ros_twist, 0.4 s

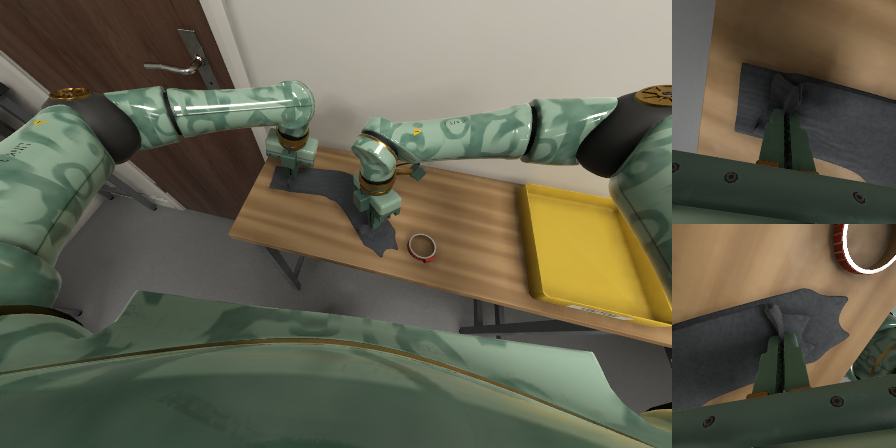R 398 -51 25, -16 -11 -98, -82 -54 20, 4. L 517 177 26, 0 20 -98, 0 -98 -20, 3. Base. Camera 140 8 505, 45 6 -89, 13 -99 0

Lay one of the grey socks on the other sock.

right_twist: {linear: {x: -0.010, y: -0.006, z: -0.023}, angular: {x: 0.24, y: -0.34, z: 0.00}}
right_gripper: {position: 0.014}
left_twist: {linear: {x: -0.001, y: 0.012, z: -0.024}, angular: {x: -0.44, y: -0.02, z: 0.00}}
left_gripper: {position: 0.018}
cmd_vel: {linear: {x: 0.000, y: 0.000}, angular: {z: 0.000}}
